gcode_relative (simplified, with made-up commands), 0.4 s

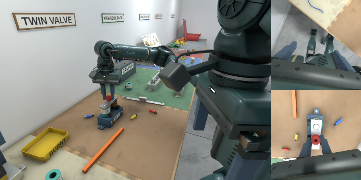R 511 -273 123, 0 -1 -100, 99 -13 0, 26. L 257 133 258, 0 0 -100, 0 -100 0, 110. Base. Camera 377 313 453, 2 -89 -45, -100 -3 0

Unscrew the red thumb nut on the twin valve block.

T1 G91 G1 X0.3 Y0.8 Z0.3 A0.4 B-0.1 C44.9 S17.2
